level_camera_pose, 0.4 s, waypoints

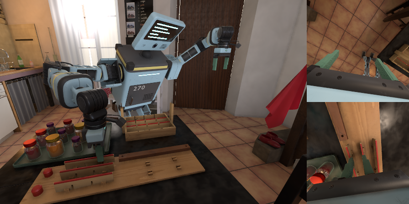R -191 346 407, -1 100 0, 23 0 -97, 26. L 437 93 927, 0 100 0, -84 0 -55, 110. Base. Camera 1172, 0 33 94, 100 1 0
R452586352499600500523500403026 L609523482500600500416500445110 B500500500

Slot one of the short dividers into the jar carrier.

R443587336499600499522500402026
